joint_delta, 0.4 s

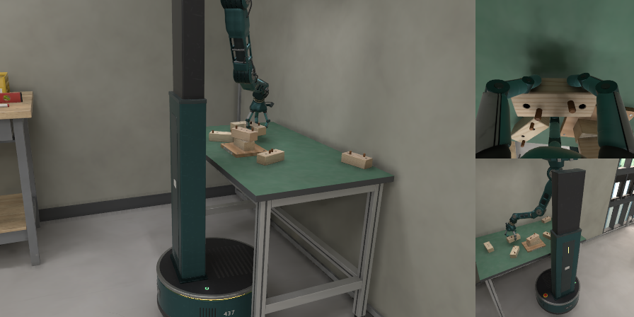R joints -50 17 61 24 -43 142, 345 361 68, 0 0 -100, -25 -97 0, 60, tips 0 -34 150, 28 16 150, -43 25 152. Torso joints 810. Base. Camera -498 -1733 598, 32 90 -30, 95 -32 3

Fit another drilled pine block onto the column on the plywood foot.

R530359846526249454485t500511496i478487489m537479486 B500500500
